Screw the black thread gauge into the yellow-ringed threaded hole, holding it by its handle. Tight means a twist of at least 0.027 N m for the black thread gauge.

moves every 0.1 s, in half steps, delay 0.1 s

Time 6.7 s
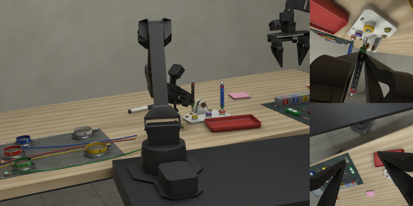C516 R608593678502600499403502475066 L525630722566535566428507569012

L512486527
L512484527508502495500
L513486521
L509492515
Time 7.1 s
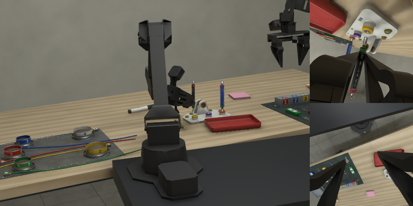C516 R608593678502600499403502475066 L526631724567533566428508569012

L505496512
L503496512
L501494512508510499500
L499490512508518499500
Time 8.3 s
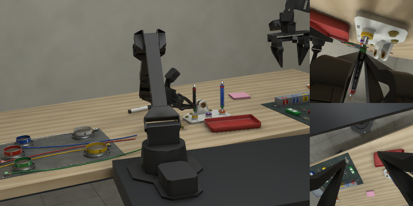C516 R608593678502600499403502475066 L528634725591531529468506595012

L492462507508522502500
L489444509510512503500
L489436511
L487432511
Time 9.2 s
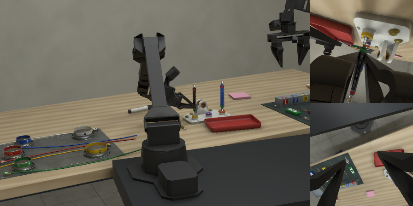C516 R608593678502600499403502475066 L528634724592533519478506597015

hold
hold
L499456512510496507500
L507464508507492518500
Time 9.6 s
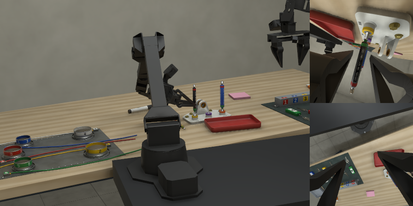C516 R608593678502600500403502475066 L527631724593531519478506597035

L514468507500484530500
L522470501494474538500
L522466499487464541500
L516462501485456541500
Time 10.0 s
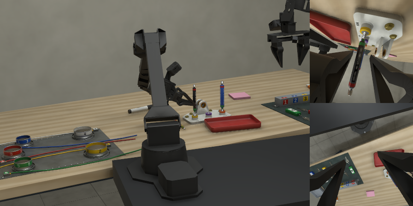C516 R608593678502600500403502475066 L528631724585546526468506594035

L510464501484448537500
L506468500484444535500
L506470500482442531500
L506472498482440527500
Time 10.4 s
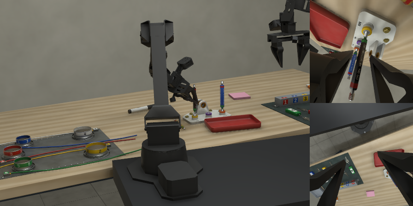C516 R608593678502600500403502475066 L530630724567564538444510582035

L506470502483438523500
L502466506485436521500
L501464508485434517500
L499464508487434515500
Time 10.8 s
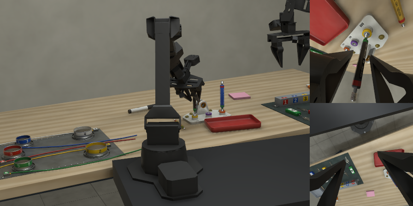C516 R608593678502600500403502475066 L530631723539580546415513550035

L497472510487432513500
L495482512487430513500
L495490510487428513500
L496496508487426511500
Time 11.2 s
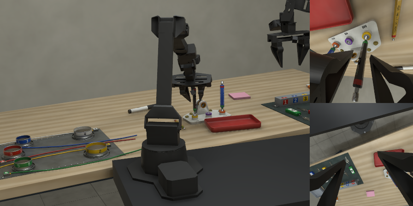C516 R608593678502600500403502475066 L529632722518587546402513514035

L498494506489426509500
L499488508492424507500
L499484508496422506500
L501482508496418504500
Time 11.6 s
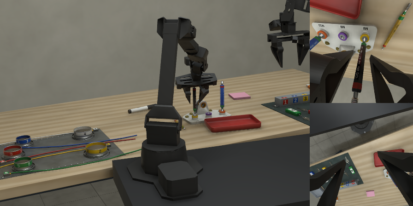C516 R608593678502600500403502475066 L528635722495592539405508470035

L504480506498424504500
L506480506500434504500
L505480508502452504500
hold
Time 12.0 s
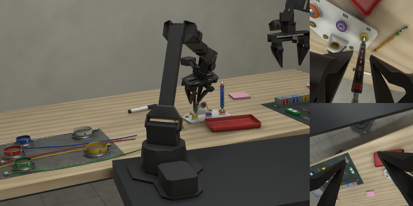C516 R608593678502600500403502475066 L527635721478593529427504432035

hold
hold
L505478510506500498465
L505478510506500498500
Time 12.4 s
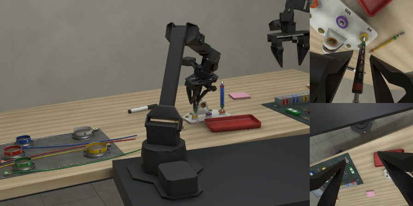C516 R608593678502600500403502475066 L527635721473593525435501424035

hold
L505478510
L505472512508522497500
L503460512514562493500
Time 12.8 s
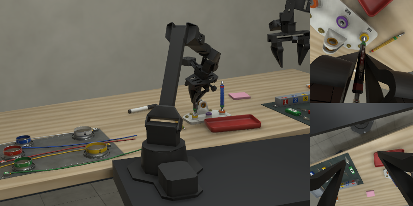C516 R608593678502600500403502475066 L527635721473593525435501424012

L503452514519596491500
L505450514521614489500
L507448514521612491500
L507446514521604491500
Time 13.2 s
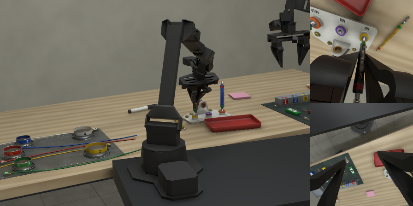C516 R608593678502600500403502475066 L528635722488593535409504459012

L509450515519596491500
L509460515517594489500
L511464517515594489500
L509464515515600489500
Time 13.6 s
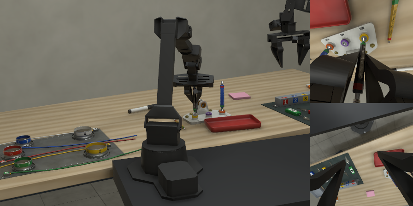C516 R608593678502600500403502475066 L529634722514591539402507519012

L509464515515608489500
L509462513515616491500
L507464510515604491500
L503466510513576491500
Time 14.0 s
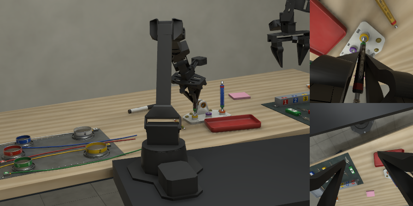C516 R608593678502600500403502475066 L531633723538589526432508573012

L501468510510544493518
hold
hold
hold
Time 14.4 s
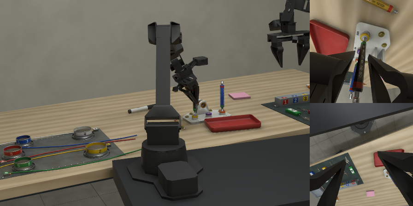C516 R608593678502600500403502475066 L531632722548587514460507592030

hold
hold
L497472512504458500500
L497466512502416500500
L498464508500386502500
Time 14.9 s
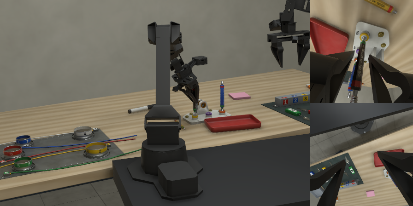C516 R608593678502600500403502475066 L531632723547587517451509587030

L502460504502382502500
L502466502502390504500
L498474502500398504500
L494484504500406506500
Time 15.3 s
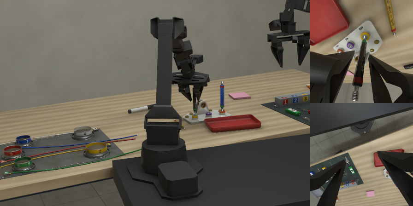C516 R608593678502600500403502475066 L530632723526589537408512536030

L494494506498408508500
L494492504498404508500
L496492502496398508500
L498486504498390508500
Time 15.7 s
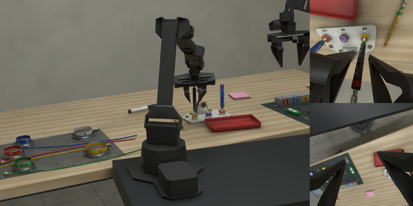C516 R608593678502600500403502475066 L528634722501592539403510480030

L500482506498390508500
L502480506499412508500
L503478508502442506470
hold
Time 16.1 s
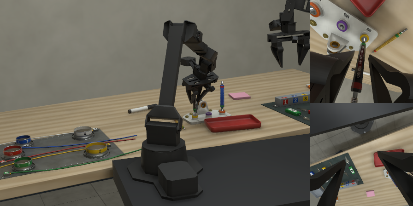C516 R608593678502600500403502475066 L527635721476593528432504427018

L503478510504488500500
hold
L503476512506504498500
L501466514510540497500
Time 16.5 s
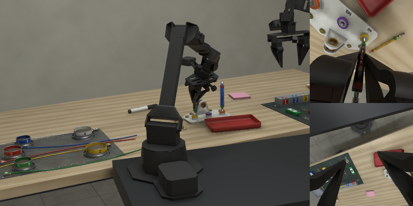C516 R608593678502600500403502475066 L528635721474593526435503424012

L499456516514580495500
L501452516518608493500
L503452516521614491500
L505450516523608491500
